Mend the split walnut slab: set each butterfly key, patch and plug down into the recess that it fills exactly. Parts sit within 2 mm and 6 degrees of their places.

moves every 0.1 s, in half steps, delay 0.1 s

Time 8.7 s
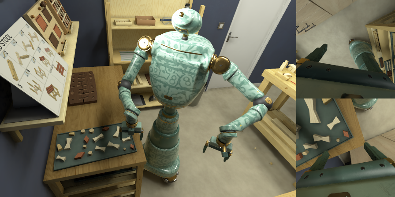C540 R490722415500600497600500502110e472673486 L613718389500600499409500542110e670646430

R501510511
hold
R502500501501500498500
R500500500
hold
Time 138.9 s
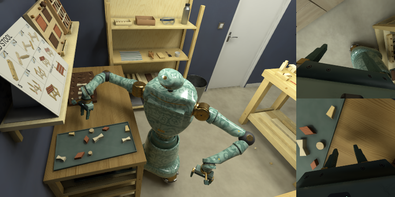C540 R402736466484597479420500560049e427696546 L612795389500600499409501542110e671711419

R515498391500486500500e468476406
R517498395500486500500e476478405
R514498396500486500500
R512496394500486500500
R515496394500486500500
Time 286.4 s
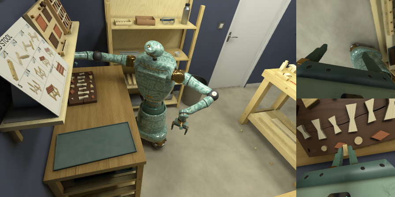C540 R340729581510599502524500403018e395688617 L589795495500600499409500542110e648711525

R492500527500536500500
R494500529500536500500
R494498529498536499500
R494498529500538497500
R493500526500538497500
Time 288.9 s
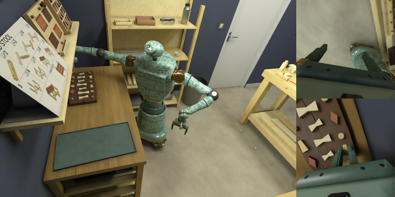C540 R330733615503594466400500491018e399693641 L589795495500600499409500542110e648711525

R495512515500514500500
R498510506500506500500
R500506503
R500502503500502500500
hold
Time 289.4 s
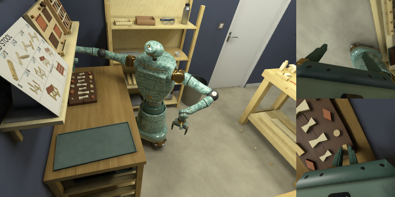C540 R329736618500594465400500500018e401694645 L589795495500600499409500542110e648711525

hold
hold
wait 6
R504512501
R507524501
R504522501
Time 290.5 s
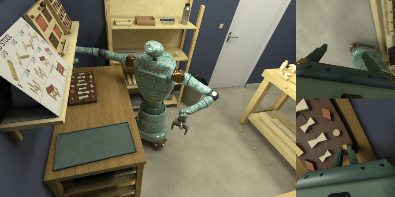C540 R329738618500594466400500501018e401695646 L589795495500600499409500542110e648711525

R502514501
R500508500
R500508500
R500510503
R500514500
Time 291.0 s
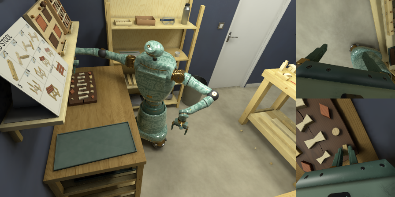C540 R330741618499594465400500501018e401695647 L589795495500600499409500542110e648711525

R500520500
R500520497
R501512496501498498500
hold
hold
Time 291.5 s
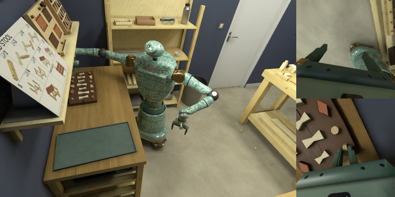C540 R330743619499594466400500501018e401696647 L589795495500600499409500542110e648711525

R501508496
R501504496
hold
hold
R501510496
R500516494500500500500
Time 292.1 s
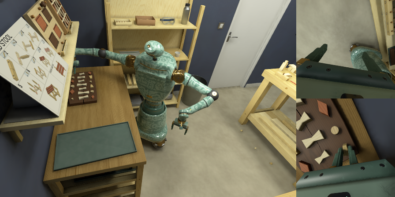C540 R330743619500594466400500501018e401696647 L589795495500600499409500542110e648711525

R500520494
R500524494
R500526494
hold
R501522496
R500518497
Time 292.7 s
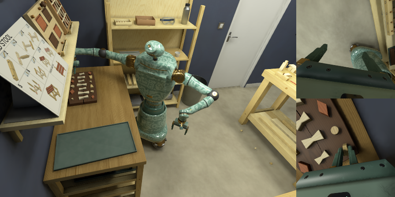C540 R330743619498594466400499501018e401696647 L590795495500600499409500542110e648711525

hold
R501516496
hold
hold
R500510497
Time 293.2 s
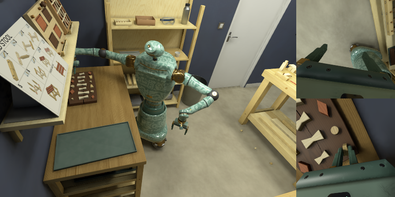C540 R330743619499594466400499501018e402696648 L589795495500600499409500542110e648711525

R501506498
R501504498500500497500
hold
hold
R501502498
R501500498501500498510
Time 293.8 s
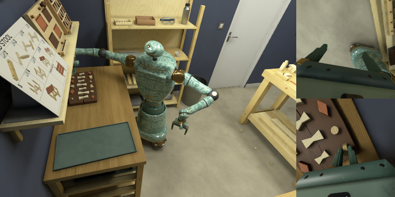C540 R330743619499594466400500501018e402696648 L589795495500600499409500542110e648711525

hold
hold
hold
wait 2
R500486500
R500476500
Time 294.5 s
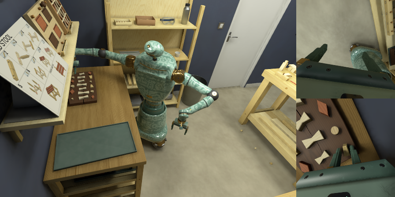C540 R330743619500594466400500501028e401696647 L589795495500600499409500542110e648711525

R502482501513500501500
R502494501524500500500
R500500500530500499500
R500500500531500501500
R500498500531498501500
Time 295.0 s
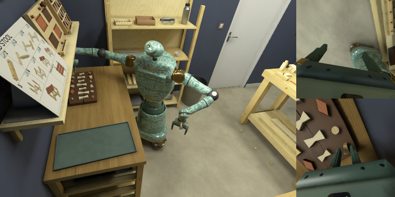C540 R330740619500598480400500501028e400694644 L589795495500600499409500542110e648711525

R499498502530498499500
R500498500517500499500
hold
hold
R502500501500500500472
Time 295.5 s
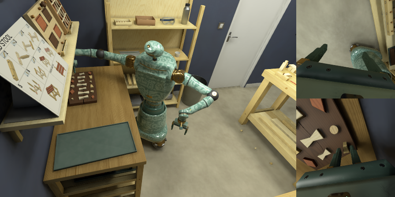C540 R330739619500600500400500500028e398694639 L589795495500600499409500542110e648711525

R500500500
hold
hold
R502500501
R502508501
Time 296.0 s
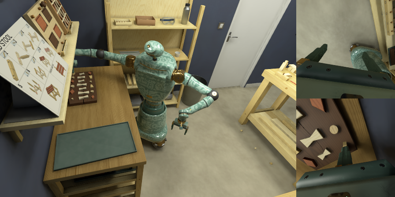C540 R330739619500600500400500500000e398694639 L589795495500600499409500542110e648711525

R502516501
R500520500
R499528502
R499536502
R499540502
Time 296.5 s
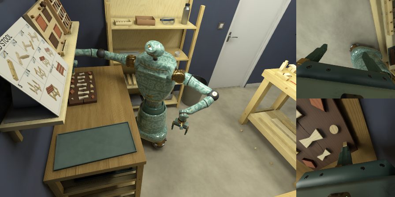C540 R330740619499600499400499501000e399694640 L590795495500600499409500542110e648711525

R499542502
R493508499501500498510
R493508499501500498505
hold
hold
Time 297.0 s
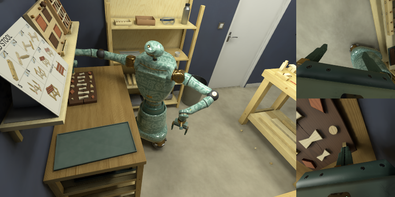C540 R329740619499600498400499501001e399694640 L589795495500600499409500542110e648711525

hold
R497506500
R497504500
R499502502
hold
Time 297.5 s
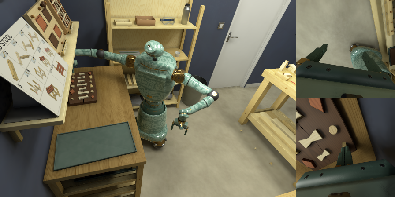C540 R329740619499600498400499501000e399694640 L589795495500600499409500542110e648711525

R502500501
hold
R500498500500498500500
R500496500500490500500
R500496500500480500540
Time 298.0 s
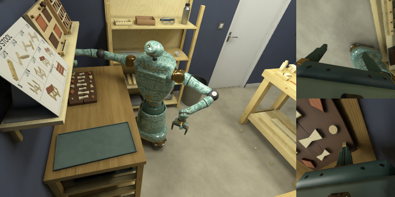C540 R329740619499600498400499499000e399694640 L589795495500600499409500542110e648711525

R500498500500472500540
R500498500500468500540
R502496501502466501500
R502496501502464501500
R500496503500464500500
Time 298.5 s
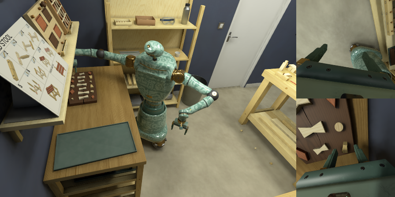C540 R329739619499600499404499471052e399694640 L589795495500600499409500542110e648711525

R500496500500466500500
R500498500500466500500
R500498500500464500500
R500496500500464500500
R502496501503466500500
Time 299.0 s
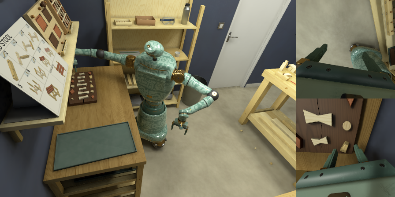C540 R329738619500600498420499441052e398694639 L589795495500600499409500542110e648711525

R502496501503464500500
R500496500500464500500
R500498500500466500500
R502498501500466500500
R502496501500464500500
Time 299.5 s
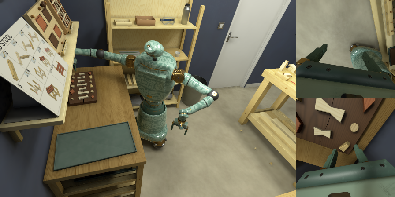C540 R329738619500600499444499417052e398693639 L589795495500600499409500542110e648711525

R502496501500464500500
R500496500500466500500
R500496500500466500500
R500496500500464500500
R502498501501466498500
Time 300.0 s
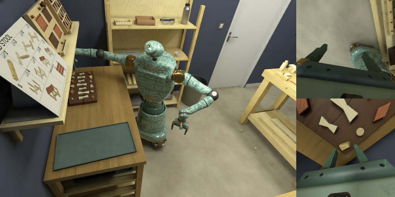C540 R329737619500600499475499403052e398693638 L589795495500600499409500542110e648711525

R502498501503470500500
R502498501500476500500
R503498503500486500500
R503498503500494500500
hold
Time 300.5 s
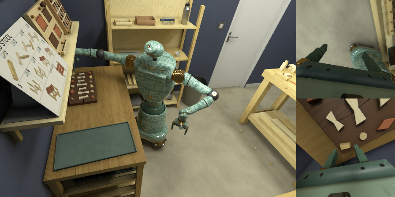C540 R330736619501600500497500400052e398693638 L589795495500600499409500542110e648711525

hold
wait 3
R502506501486500501491
R500512503472500502500
R500514506466500502500
R500512506467500501500
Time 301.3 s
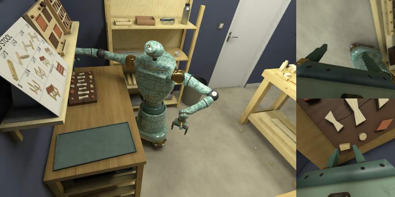C540 R330738619500599490497490401043e399694642 L589795495500600499409500542110e648711525

R500512503480500501500
R500514497493500502500
R500512497
R501510498
R501508498
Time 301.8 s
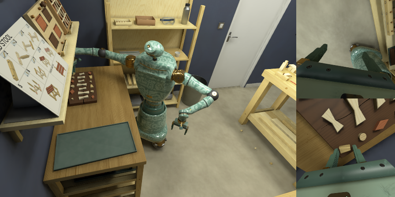C540 R330742619499597475497474403043e401695647 L589795495500600499409500542110e648711525

hold
hold
R500500500500500500460
R500500500500500500460
R500500500500500500460
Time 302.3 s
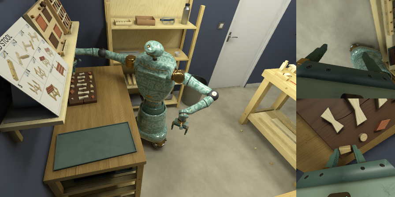C540 R330743619499597475497475403033e401695647 L589795495500600499409500542110e648711525

R500498500500500500490
R500498500500500500490
R500500500500500500490
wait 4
R500494500
R502490501
R502484501
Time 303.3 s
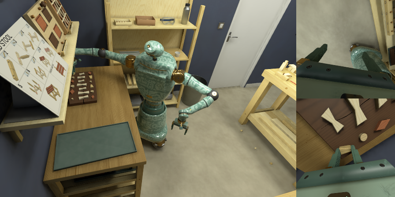C540 R330742619499597475497475403033e401695647 L589795495500600499409501542110e648711525

R502480501502500501500
R500484500514500499500
R500490497525500498500
R498494496533500499500
R500496497533500499500
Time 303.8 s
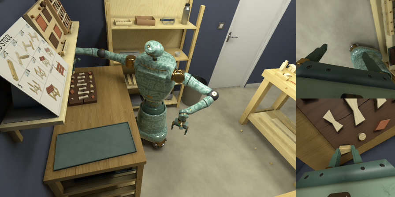C540 R330739619500599487497487401033e400694644 L589795495500600499409501542110e648711525

R498498499520500499500
R500498500
hold
hold
hold
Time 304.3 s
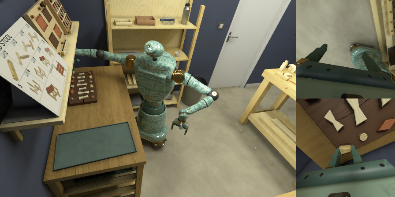C540 R330738619500600499497499400033e398694639 L589795495500600499409500542110e648711525

R502510501
R503518503500502500500
R503514503
R502506501
R500504500
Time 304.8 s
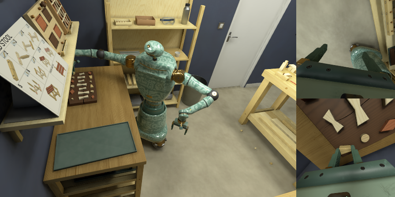C540 R330741619500600500496500400033e399694640 L589795495500600499409500542110e648711525

R500506500
R500510500
R502510501
R502512501500500500500
hold
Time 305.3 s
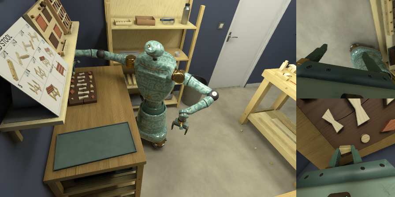C540 R330742619499600500497500400033e399694640 L589795495500600499409500542110e648711525

hold
R500518500
R500524500
R502518501
R502514501
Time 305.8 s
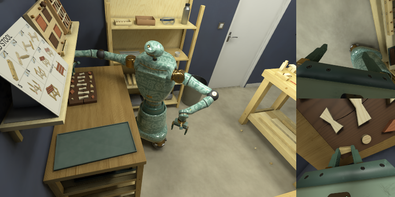C540 R330744619499600500497500400033e399695641 L589795495500600499409500542110e648711525

R502516501
hold
R502512501
R502508501
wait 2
R502504501
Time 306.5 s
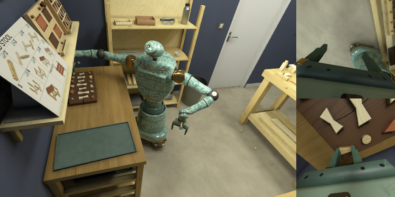C540 R330744619499600500497500400033e399695641 L589795495500600499409500542110e648711525

R500502500500500500510
R500502500500500500508
hold
hold
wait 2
R502482501
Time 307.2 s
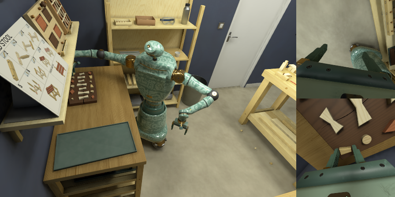C540 R330745619499600500497500400041e399695641 L589795495500600499409500542110e648711525

R502462501
R503444500
R506434500500500500540
R511432499500500500540
R520434501501500498540
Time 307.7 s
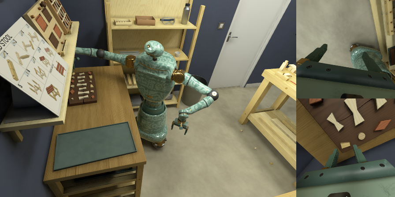C540 R331732619499600499497499400062e399693640 L589795495500600499409500542110e648711525

R536442502501500498533
R550456501
R561474500
R567490500
R562500498
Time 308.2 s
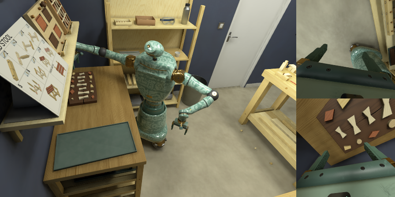C540 R343720618499600500497500400110e402693648 L589795495500600499409500542110e648711525

R551500499
R534500500
R518500500
R508502499
hold
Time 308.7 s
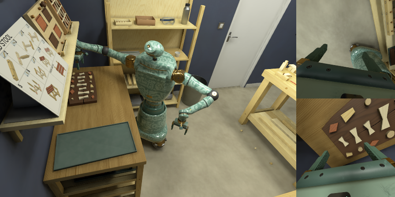C540 R352720618499600500497500400110e407693657 L589795495500600499409500542110e648711525

hold
hold
hold
hold
hold
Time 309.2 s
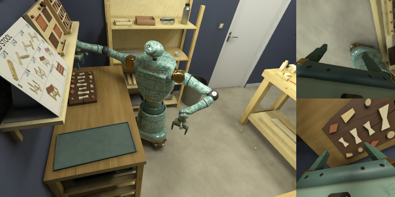C540 R352720618500600500497500400110e407693657 L589795495500600499409500542110e648711525

hold
hold
hold
hold
hold
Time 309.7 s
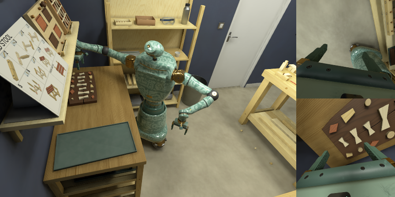C540 R352720618500600500497500400110e407693657 L589795495500600499409500542110e648711525

done
